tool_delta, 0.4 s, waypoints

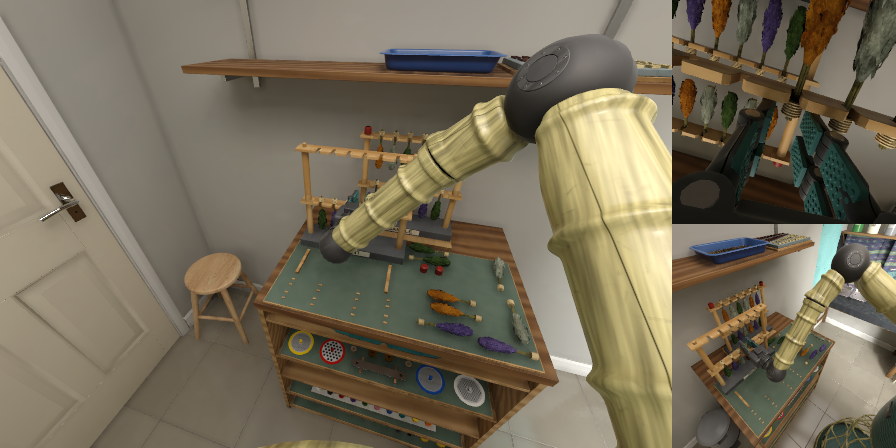R 80 434 704, 34 0 94, -94 0 34, 28. Camera 647, 0 60 80, 100 0 0

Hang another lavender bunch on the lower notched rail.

R497500461500500500503
